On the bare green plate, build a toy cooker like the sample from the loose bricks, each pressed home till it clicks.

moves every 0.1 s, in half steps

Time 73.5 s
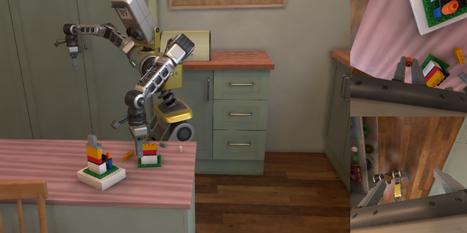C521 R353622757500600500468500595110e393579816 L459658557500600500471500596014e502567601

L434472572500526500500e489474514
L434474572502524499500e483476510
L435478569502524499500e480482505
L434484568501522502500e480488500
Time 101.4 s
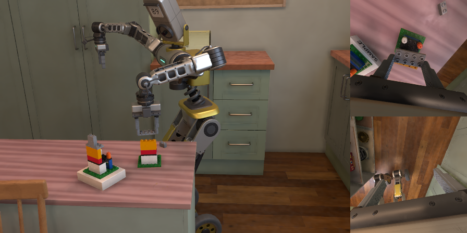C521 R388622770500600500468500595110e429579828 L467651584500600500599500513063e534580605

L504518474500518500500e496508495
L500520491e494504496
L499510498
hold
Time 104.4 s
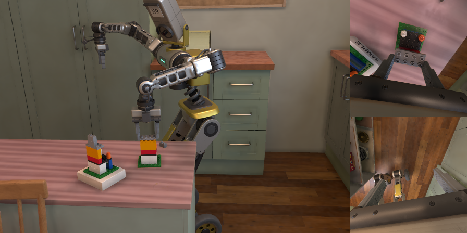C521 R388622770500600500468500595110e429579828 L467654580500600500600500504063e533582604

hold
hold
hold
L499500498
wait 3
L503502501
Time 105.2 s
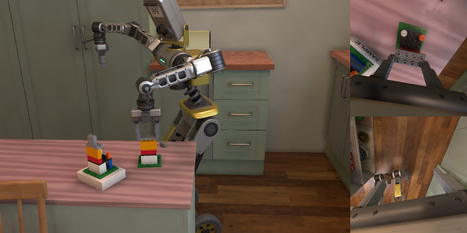C521 R388622770500600500468500595110e429579828 L467654580500600500600500504063e533583604

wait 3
L500500500
hold
L498500501
hold
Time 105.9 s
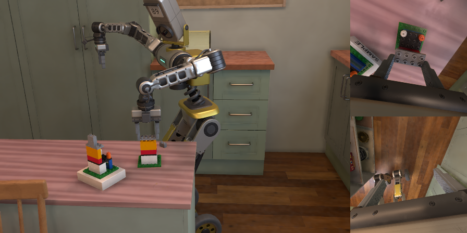C521 R388622770500600500468500595110e429579828 L467654580500600500600500504063e533582604

hold
hold
L500504500
L500508500
L500508500
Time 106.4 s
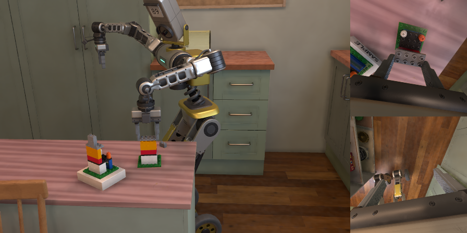C521 R388622770500600500468500595110e429579828 L467654580500600500600500504063e533583604

hold
hold
L500518500
L500530500
L500528500
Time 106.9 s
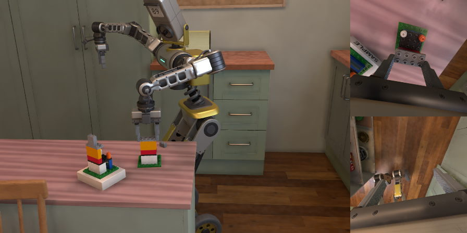C521 R388622770500600500468500595110e429579828 L467655580500600500600500504063e533583603

hold
hold
hold
L500514500
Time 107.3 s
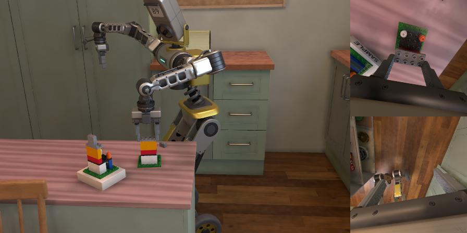C521 R389623770500600500468500595110e429579828 L467655580500600499600500504063e533584603

L500504500
L500502500
L500502500500500500510
L500502500500500500509
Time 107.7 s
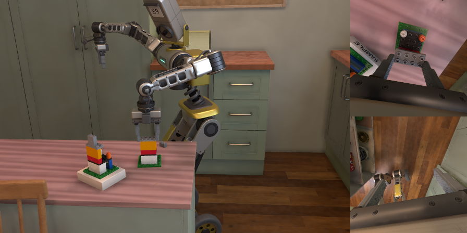C521 R388622770500600500468500595110e429579828 L467655580500600500600500504064e533583603

hold
hold
L501496502
L501484502500502500500
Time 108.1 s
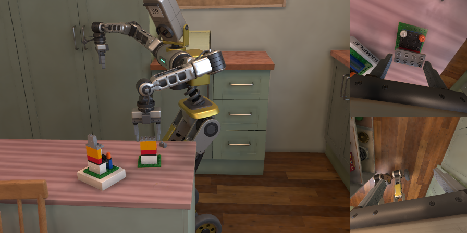C521 R388622770500600500468500595110e429579828 L467655580500600500600500504072e533583604

L502470504500504500496
L505466520500510500500
L512472541499520498494e515466519
L518494558499528498500
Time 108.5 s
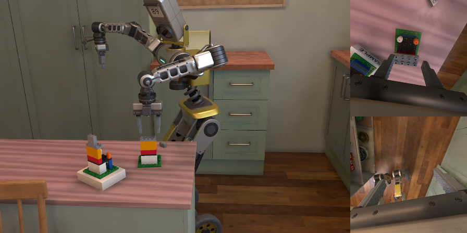C521 R388622770500600500468500595110e429579828 L469649587500600499600500492062e536578606

L520518568500532500495
L520530568501534502500
L520534563502534499496
L519534561502536499500
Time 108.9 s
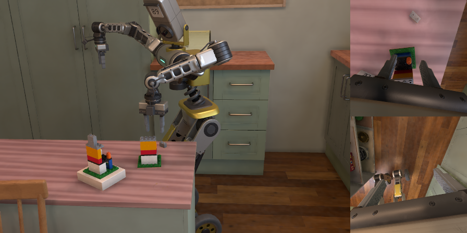C521 R388622770500600500468500595110e429580828 L473655601500600500594500467053e540575609

L517534561500536500500
L518534562500534500500
L518538564500534500500
L518546564500534500500
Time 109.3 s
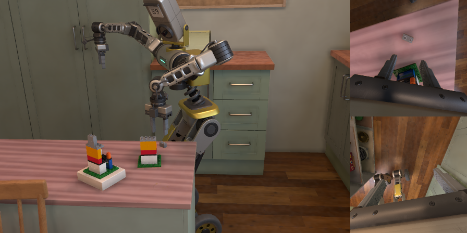C521 R388622770500600500468500595110e429579828 L477664616500600499582499443053e541575610

L519552560502530499500
L512546541502522499500
L507536519500512500500
L503520505
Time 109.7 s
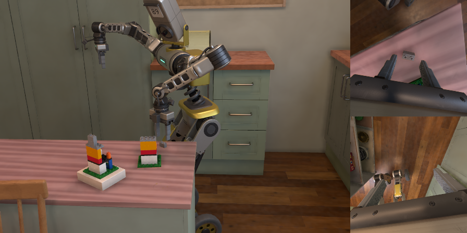C521 R388622770500600500468500595110e429580828 L479672623500600500573499432053e538579607

hold
hold
L499508498
L497518499
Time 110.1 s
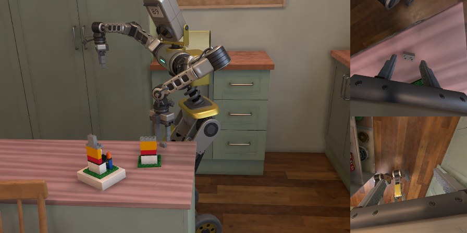C521 R388622770500600500468500595110e429580828 L479674623500600500573499432053e538580606

L497528499
L499532498
L500528500
L500520500
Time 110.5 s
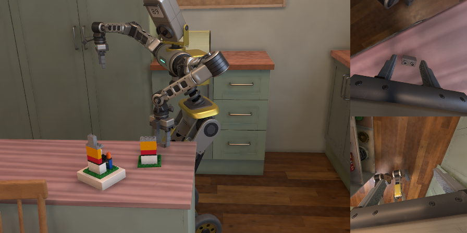C521 R388622770500600500468500595110e429580828 L479680623500600500573500432053e536585604

hold
hold
hold
hold
L500500500500502500460
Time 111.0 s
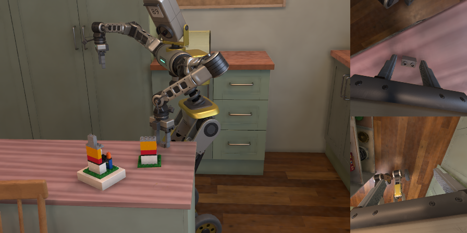C521 R388622770500600500468500595110e429580828 L479681623500600500573499432051e536586604

L500500500500502500460
L500500500500500500464
hold
L500498500
L499484498501498502500
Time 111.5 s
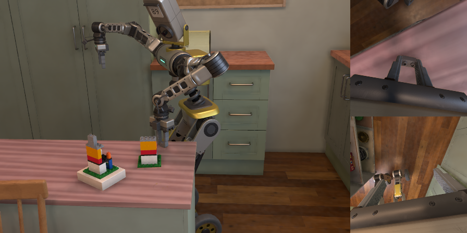C521 R388622770500600500468500595110e429580828 L479680623500600500573500432030e536585604

L497466495501494502500
L494444478500482500500
L489428461499474498500
L484430446500468500500
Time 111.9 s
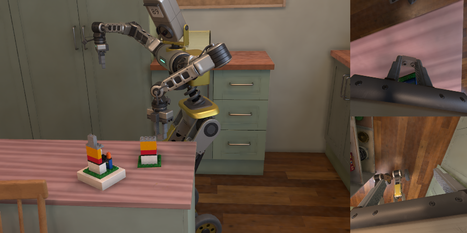C521 R388622770500600500468500595110e429580828 L477667616500600499582500443030e539577608

L482440438500464500500
L482448436500464500500
L480454437500466500500
L482456436500466500500
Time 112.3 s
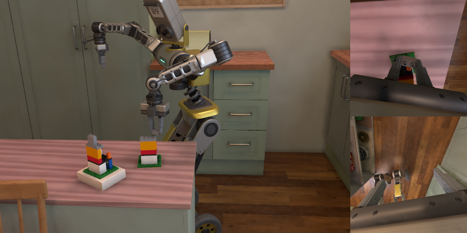C521 R388622770500600500468500595110e429580828 L473656602500600500595500468030e541575610

L482456436500464500500
L480454432500464500500
L478456429500466500500e476506487
L480476432500472500500
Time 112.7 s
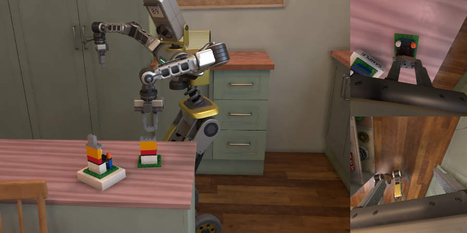C521 R388622770500600500468500595110e429579828 L469646587500600500600500494030e538577608

L484500441499478498500
L490520465497486499500
L496528486498492501500
L498518496
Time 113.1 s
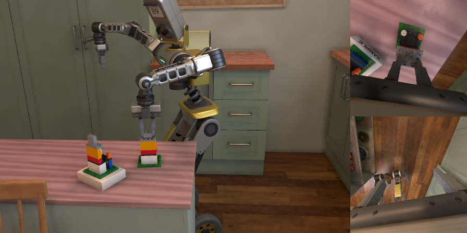C521 R388622770500600500468500595110e429579828 L467650580500600500600500503030e534581604

L500508500
hold
hold
L500504500
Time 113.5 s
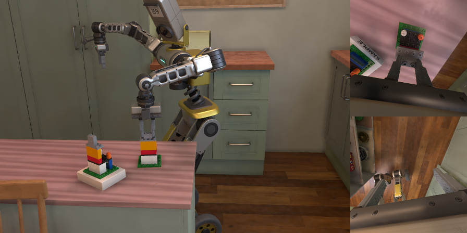C521 R388622770500600500468500595110e429579828 L467651580500600500600500504030e534581604

L500508500
L500516500
L500522500
L500520500
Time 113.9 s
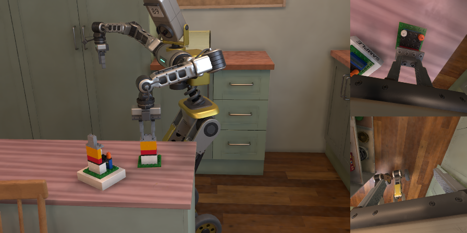C521 R388622770500600500468500595110e429579828 L467652580500600499600500504030e534582604

hold
hold
L500510500
L500502500
hold
